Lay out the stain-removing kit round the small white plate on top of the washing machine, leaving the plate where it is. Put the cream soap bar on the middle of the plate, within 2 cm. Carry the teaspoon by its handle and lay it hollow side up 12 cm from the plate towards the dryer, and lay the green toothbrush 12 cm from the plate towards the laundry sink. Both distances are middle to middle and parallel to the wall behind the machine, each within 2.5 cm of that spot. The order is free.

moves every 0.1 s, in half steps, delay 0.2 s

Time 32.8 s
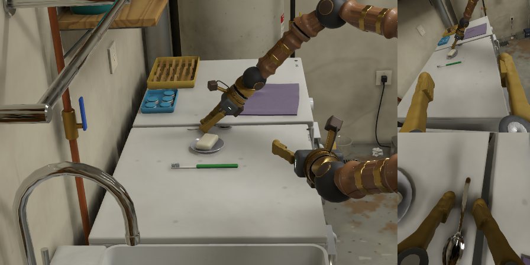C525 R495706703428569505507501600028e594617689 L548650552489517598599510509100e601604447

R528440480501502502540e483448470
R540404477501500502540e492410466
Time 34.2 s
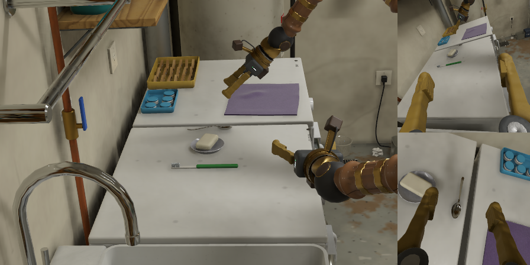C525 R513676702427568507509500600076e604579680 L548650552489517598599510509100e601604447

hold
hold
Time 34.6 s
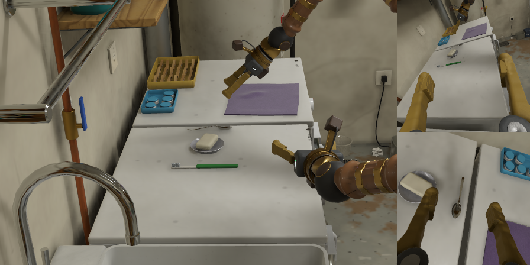C525 R513676701427568507509500600076e604579680 L548650552489517598599510509100e601604447

hold
hold
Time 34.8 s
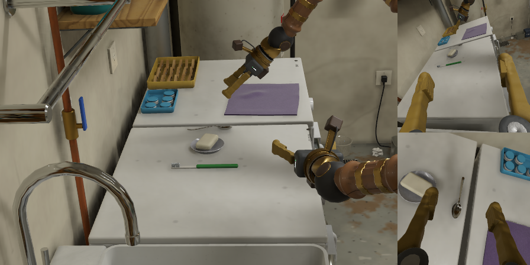C525 R513676701427568507509500600076e604579680 L548650552489517598599510509100e601604447

hold
hold
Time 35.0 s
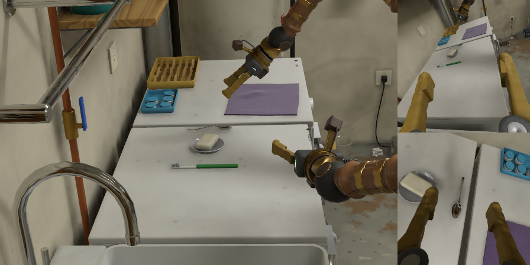C525 R513676701427568507509500600076e604579680 L548650552489517598599510509100e601604447

hold
hold
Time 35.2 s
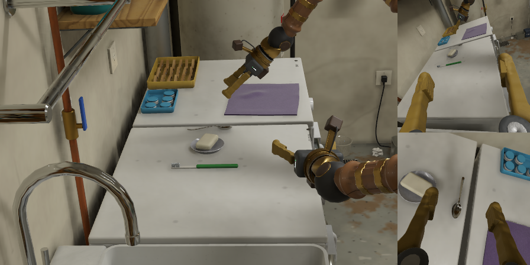C525 R513676701427568507509500600076e604579680 L548650552489517598599510509100e601604447

hold
hold
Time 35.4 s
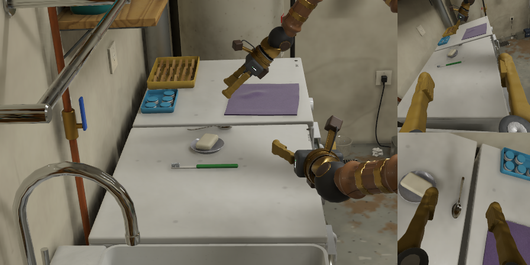C525 R513676701427568507509500600076e604579680 L548650552489517598599510509100e601604447

done
